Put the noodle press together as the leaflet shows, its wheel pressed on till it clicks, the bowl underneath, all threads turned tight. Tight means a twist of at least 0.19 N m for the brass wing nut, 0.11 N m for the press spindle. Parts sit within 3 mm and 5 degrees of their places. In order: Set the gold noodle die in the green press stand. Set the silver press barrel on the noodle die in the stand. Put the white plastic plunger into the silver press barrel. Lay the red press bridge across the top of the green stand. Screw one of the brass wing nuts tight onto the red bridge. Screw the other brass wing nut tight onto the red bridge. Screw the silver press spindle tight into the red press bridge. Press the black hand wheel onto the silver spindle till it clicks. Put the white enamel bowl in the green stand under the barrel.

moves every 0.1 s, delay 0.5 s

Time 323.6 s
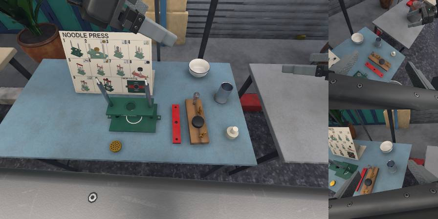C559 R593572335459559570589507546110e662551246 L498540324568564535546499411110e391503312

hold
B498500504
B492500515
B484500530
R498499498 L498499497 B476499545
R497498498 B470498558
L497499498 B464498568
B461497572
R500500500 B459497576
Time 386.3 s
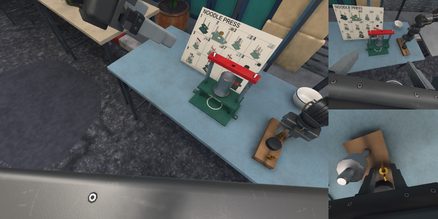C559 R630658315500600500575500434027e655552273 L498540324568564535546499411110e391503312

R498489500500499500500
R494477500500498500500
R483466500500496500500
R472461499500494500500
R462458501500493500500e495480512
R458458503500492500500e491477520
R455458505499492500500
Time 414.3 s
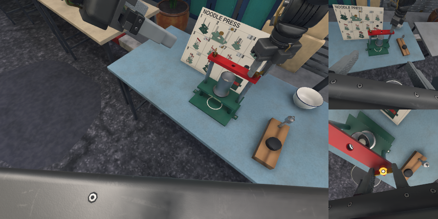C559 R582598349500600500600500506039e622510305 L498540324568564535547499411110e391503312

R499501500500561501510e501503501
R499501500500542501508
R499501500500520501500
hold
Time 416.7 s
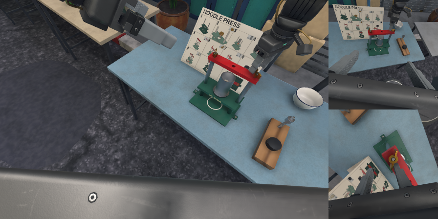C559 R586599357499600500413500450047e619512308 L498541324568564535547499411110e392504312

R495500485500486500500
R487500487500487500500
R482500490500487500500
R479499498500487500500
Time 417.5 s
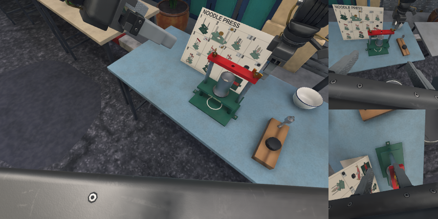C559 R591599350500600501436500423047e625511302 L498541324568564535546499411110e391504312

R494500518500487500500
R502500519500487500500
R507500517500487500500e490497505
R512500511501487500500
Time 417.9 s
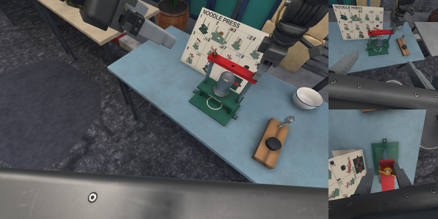C559 R583599351500600501450500413047e620510306 L498541324568564535547499411110e391504312

R516500504501487500500
R518500498500487500500
R517500494500487500500e512502493
R512500489500487500500e515505492
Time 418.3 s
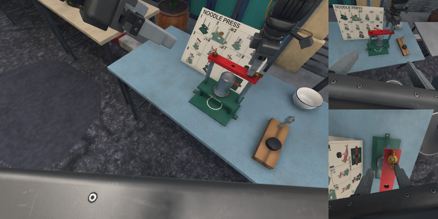C559 R580599358500600500467500406047e614510310 L498541324568564535547499411110e391504312

R506500485500487500500e516504490
R499500482500486500500
R494500482500487500500
R494500487500491500500
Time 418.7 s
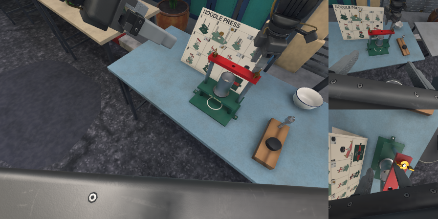C559 R586599360500600500486500401047e616509309 L498541324568564535546499411110e391504312

hold
hold
R500500500
hold
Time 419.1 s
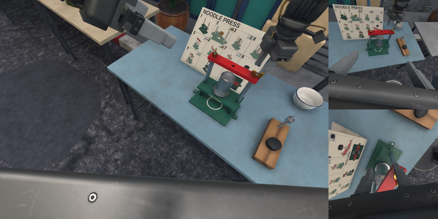C559 R587599355500600500503500400047e621509305 L498540324568564535546498411110e391504312

R495499498500498500500
R487499497500493500500
R479500496500489500500
R475500497500487500500
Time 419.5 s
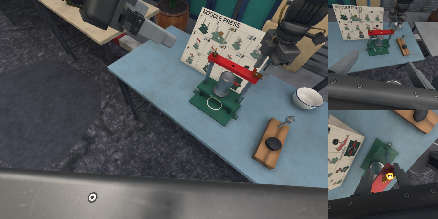C559 R586599352500600500509500400047e621509305 L498540324568564535547499411110e391504312

R477500500500487500500
R480499507500487500500
R486500513500487500500
R491500517500486500500
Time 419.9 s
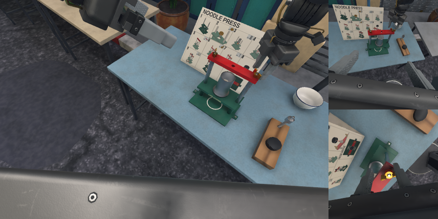C559 R585599352500600500512500401047e620509305 L498540324568564535546499411110e391504312

R499501517500487500500
R507500514500487500500
R513500511500487500500
R516500509501486500500
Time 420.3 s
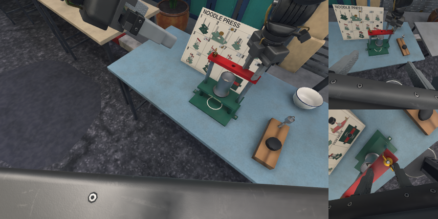C559 R576599353500600500531500405047e614508310 L498540324568564535547499411110e391504312

R516500504501486500500e509505497
R515500496500487500500
R512500488500487500500
R510500482500487500500
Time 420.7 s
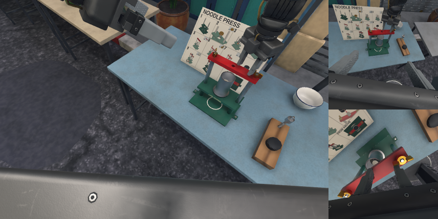C559 R575599358500600500545500411047e611508311 L498540324568564535547499411110e391504312

R503500480500487500500
R495500479500487500500
R487500481500487500500
R483500481500487500500
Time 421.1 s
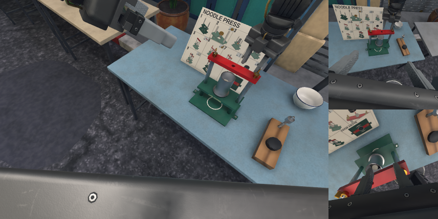C559 R580599359500600500560500420047e613509310 L498540324568564535546499411110e391504312

R481500485499487500500
R480499492500486500500
R481500501500486500500
R482500508500487500500
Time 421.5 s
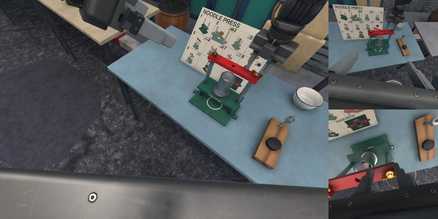C559 R582599353500600501573501431047e618508307 L498540324568564535546499411110e391504312

R488500512500487500500
R495500515500487500500e488497506
R503500516500487500500
R507500517500487500500
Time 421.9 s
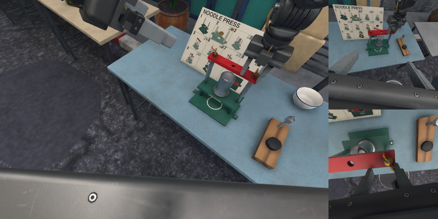C559 R575599347500600501585500447047e616507307 L498540324568564535546499411110e391504312

R510500514500487500500e502507503
R514500507500487500500e509508499
R517500499500487500500
R518500492500487500500
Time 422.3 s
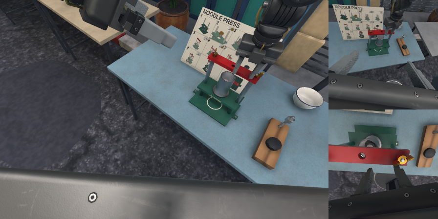C559 R571599351500600500592500461047e612507310 L498540324568564535547499411110e391503312

R515500486500487500500
R509500480500487500500
R506500482500489500500
R508500488
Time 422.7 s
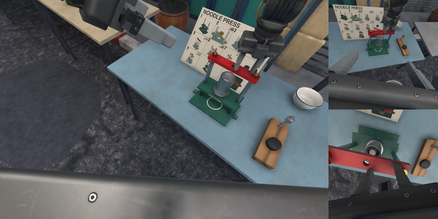C559 R574599356500600500597500477047e612508311 L498540324568564535547499411110e391503312

R509500495500498500500
R506500499
hold
hold
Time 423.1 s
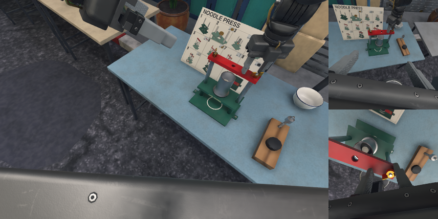C559 R579599352500600500600500494047e617508307 L498540324568564535546499411110e391504312

R499500500500500500460
R500500500500500500460
R500500500500500500460
R499499501500500500472
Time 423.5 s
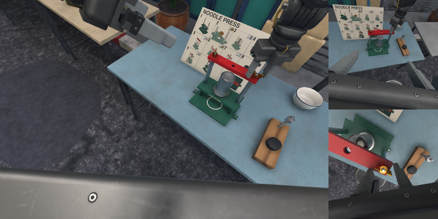C559 R582599349500600500600500500047e620508305 L498540324568564535546499411110e391504312

hold
hold
hold
hold
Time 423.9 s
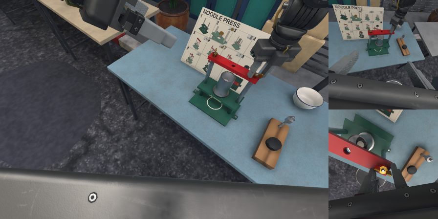C559 R583599349500600500600500500029e620508305 L498540324568564535547499411110e391504312

R500499500500518500500
R500499500500536500500
R500500500500553500500e503505501
R500500500500559500500
R500500500500563500500
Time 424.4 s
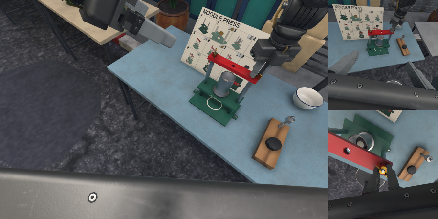C559 R582599349500600500600500500017e620508305 L498540324568564535546499411110e391504312

R501500500500563500500
R501500500500556500500e503505500
R501500500500548500500
R501500499500539500500
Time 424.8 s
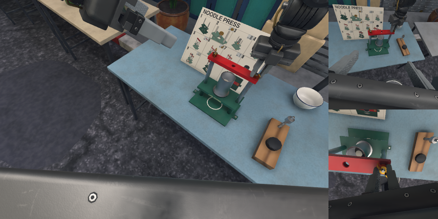C559 R582600349500600500584500445017e621510305 L498540324568564535546499411110e391504312

R501500499500531500500
R501500499500524500500
R501499499500519500500e498495499
R501499499500516500500e496490498
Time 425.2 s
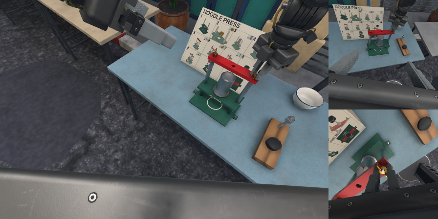C559 R582600349500600500525500403017e622512306 L498540324568564535546499411110e391504312

R501499499500515500500
R501499499500515500500
R501499499500516500500
R501499498500516500500
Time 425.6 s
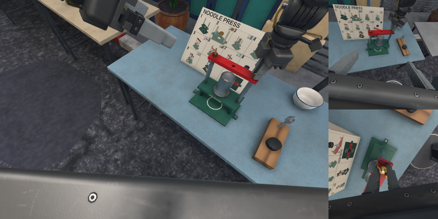C559 R582600349500600500492500400017e623514306 L498540324568564535547498411110e391504312

R501499498500516500500
R501499498500516500500
R501499498499516499500
R501499498499513499500
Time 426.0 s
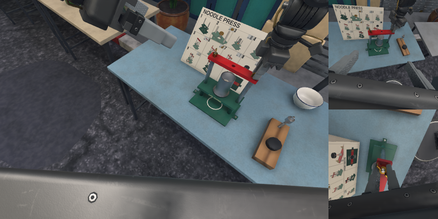C559 R582600349499600500473500404017e622512305 L498540324568564535546498411110e391504312

R501499498499510500500
R501499498500507500500
R501499498500507500500
R500499498500506500500
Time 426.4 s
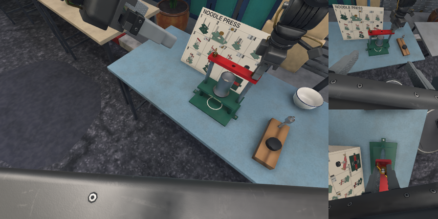C559 R582600349499600501454500411017e623513305 L498540324568564535546498411110e391504312

R500499498500506500500
R500499498500506500500e498497500
R500499498500506500500
R500499499499506500500
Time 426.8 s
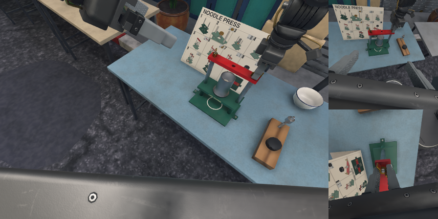C559 R582600349500600501444500417017e623513305 L498540324568564535546498411110e391504312

R500499499499507500500
R500499499500507500500
R500500499500498500500
hold
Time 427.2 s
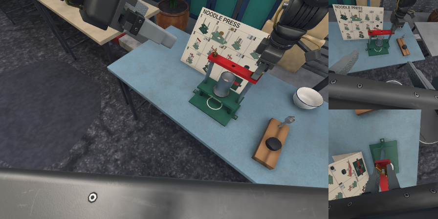C559 R582600349500600501438500421018e623513305 L498541324568564535547499411110e391504312

hold
hold
hold
R500500499500505500500
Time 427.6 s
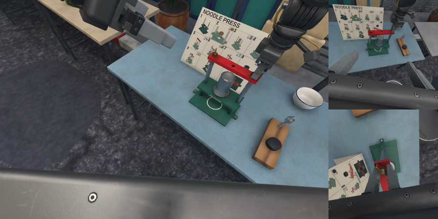C559 R582600349500600501434500425018e622513305 L498541324568564535546499411110e391504312

R500500500500510500500
R500500499500514500500
R500500499500514500500
R500500499500511500500
hold
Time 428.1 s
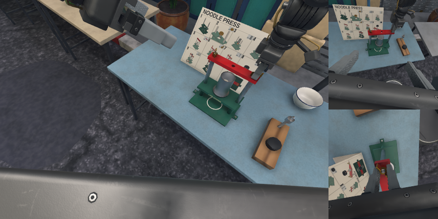C559 R582600349500600500437500422017e623513306 L498541324568564535546499411110e391504312

hold
hold
R500500500500502500525
hold
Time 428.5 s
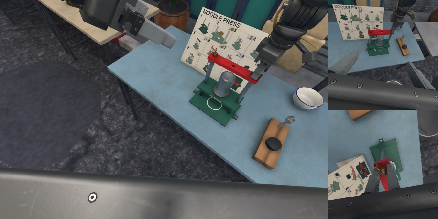C559 R582600349500600501427500432018e623514306 L498541324568564535546499411110e391504312

hold
hold
R499499500
hold
R500494500e498491497
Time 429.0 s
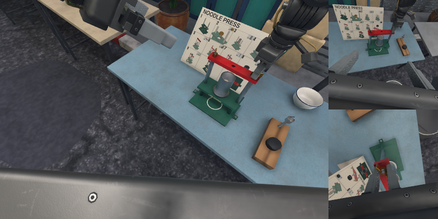C559 R582600349500600500425500434029e623514306 L498540324568564535546499411110e391504312

R500484500e496482494
R503478498501498500500e498478489
R507480494502494500500e505483485
R516487489506490498508
R527492485512486496500
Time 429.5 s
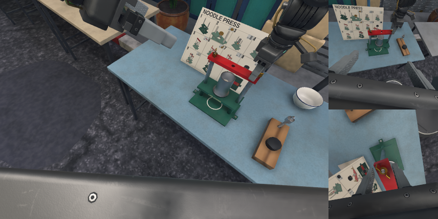C559 R582599349500600500425500434043e623513306 L498540324568564535546499411110e391504312

R533497483516484494500
R535501484519483492500
R535505485518483489500
R536509485515483487500
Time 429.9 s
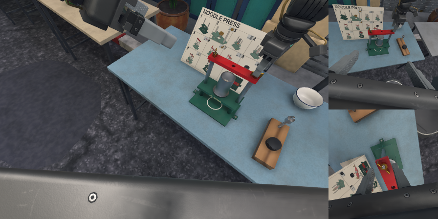C559 R583593348500600502426501432043e623507302 L498540324568564535546498411110e391504312

R539514483509481486500
R541520482503480486500e526522471
R543526481497479487500e523524473
R541531482492478489500e520524476
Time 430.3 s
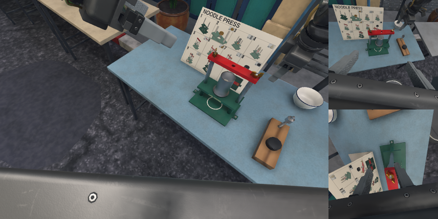C559 R594591343504598521442519421051e635508290 L498540324568564535546499411110e391504312

R537533485487479493500e516525482
R531533487483481498500
R525532489480483502500
R522532490480483505500
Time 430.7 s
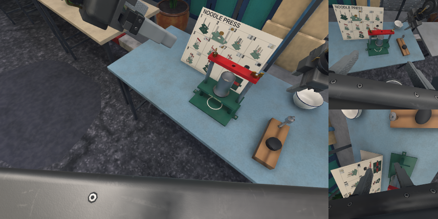C559 R609596337513592537467539414051e647515278 L498540324568564535546498411110e391504312

R520533492482483507500e499517511
R519535494485483507500e499518512
R514533497490486505500e499517511
R508527499495491503500e499517509
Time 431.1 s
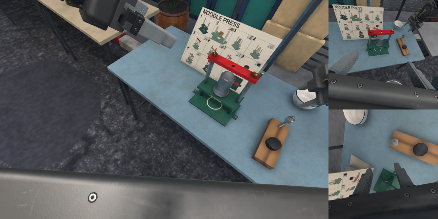C559 R623608331513595527496528404051e653524271 L498540324568564535546499411110e391504312

R502518500499496501500e501515503
hold
R500502499
hold
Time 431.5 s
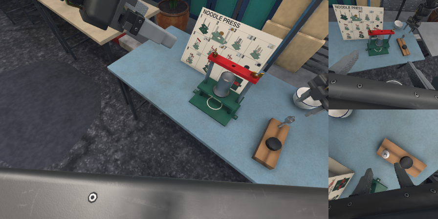C559 R631621328502600505516504401051e653530273 L498540324568564535547499411110e391504312

hold
R499510501
R499520501499500500500
R500529500e499518507
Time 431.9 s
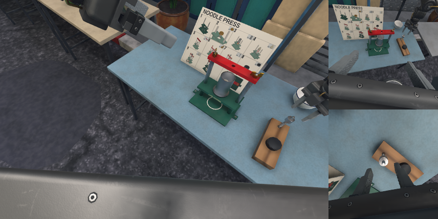C559 R633629328500600500524500403051e653536275 L498540324568564535547499411110e391503312

R501530500
R500526499
R500518500
R500509500
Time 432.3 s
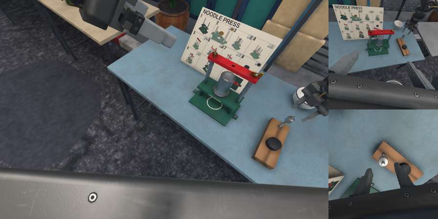C559 R633630328500600501524501403051e653536275 L498540324568564535547499411110e391503312

hold
hold
R500500500500499500460
R500500500500499500460
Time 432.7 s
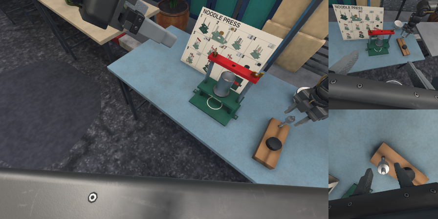C559 R633641328500600499524499403051e652542279 L498540324568564535547499411110e391503312

R500500500500500500460
R499500500500500499461
hold
R500500499500500500500
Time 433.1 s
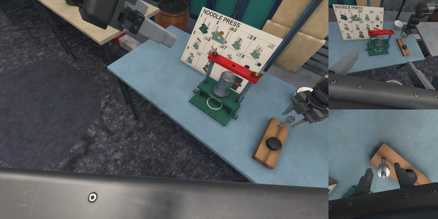C559 R633643328500600500524500403051e653543279 L498540324568564535547499411110e391503312

hold
hold
hold
hold
